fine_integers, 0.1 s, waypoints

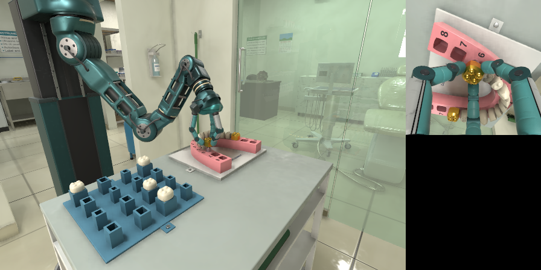R 490 165 81, 6 -2 -100, -96 26 -6, 27, tips 0 -22 151, 19 11 152, -19 11 152. Base. Camera 875 -359 321, -58 75 -32, 79 61 -2
49046,16476,8149,-18920,24634,-785,2748,0,-2191,15144,1895,1094,15204,-1934,1116,15189,0,0,0

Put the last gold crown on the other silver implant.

48872,16346,7400,-18730,24822,-1089,1295,0,-893,14530,-60,20,14127,66,116,14190,-1,-1,-4
